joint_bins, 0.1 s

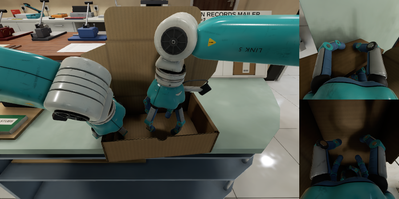R joints 61 19 -68 85 -120 83 113, 437 -21 784, 5 9 -99, -77 64 2, 51, tips 0 -32 123, 42 0 126, 0 32 123, -33 0 123. L joints 58 32 -86 108 -156 83 147, 441 107 769, 55 4 -83, 52 76 38, 24, tips 0 21 121, 22 0 121, 0 -15 120, -5 0 121. Torso joints 439. Base. Head 1 35. Camera 163 2 1048, 81 2 -58, 3 -100 0

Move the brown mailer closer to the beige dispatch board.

131 136 130 144 126 133 135 103 128 128 128 125 128 127 128 128 128 128 128 128 128 128 128 128 128 128 128 43 128 128 128 128 128 128 128 128 128 128 128 128 128 128 128 128 128 128
